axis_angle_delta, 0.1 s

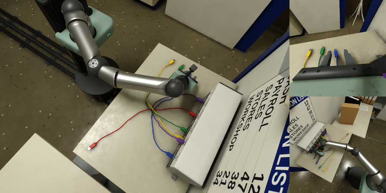R 741 60 849, 11 81 -58, 99 -13 1, 40. Base. Camera 758 -433 1569, -19 34 -92, 84 55 3

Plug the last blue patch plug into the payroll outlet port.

position: -0.4 1.0 -0.7; rotation: -0.12 0.05 0.99 4.0
base: 0.0 0.0 0.0
